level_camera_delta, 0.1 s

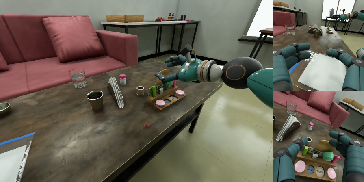R 108 167 437, -56 26 79, 67 -43 61, 53, tips 0 -36 145, 12 34 146, -12 34 146. L -430 223 128, 70 6 71, 71 -4 -70, 34, tips 0 26 130, 12 -25 131, -12 -25 130. Base. Head -39 32. Camera 340, 0 52 85, 100 0 0

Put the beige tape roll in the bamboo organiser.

R501482520501490464501t500500500i500500500m500500500 L500500500500500500501t500500500i500500500m500500500 B500500500
